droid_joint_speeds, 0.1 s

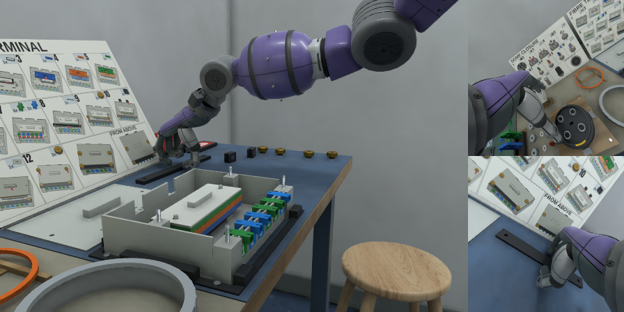R joints 52 23 -28 50 25 -44 15, 615 -300 2, 0 0 -100, 99 -12 0, 17, tips 17 24 106, 17 70 107, 6 44 74, -10 40 66. L joints 64 91 -57 125 62 -55 43, 411 353 255, 0 0 -100, -100 0 0, 96, tips 15 12 123, 21 -106 124, 4 -106 125, -13 -107 122. Torso joints 510. Base. Camera 156 400 245, 41 -88 -25, -91 -42 -1

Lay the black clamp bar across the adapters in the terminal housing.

[-0.01, -0.01, 0.00, -0.08, 0.02, 0.08, -0.04, 0.82, 0.000, 0.000, 0.000, 0.000, 0.000, 0.000, 0.000, 0.000, 0.000, 0.000, 0.000, 0.000, 0.00, 0.00, 0.00, 0.01, 0.00, 0.00, 0.00, 0.00, 0.000, 0.000, 0.000, 0.000, 0.000, 0.000, 0.000, 0.000, 0.000, 0.000, 0.000, 0.000, 0.000, 0.000, 0.000, 0.00]
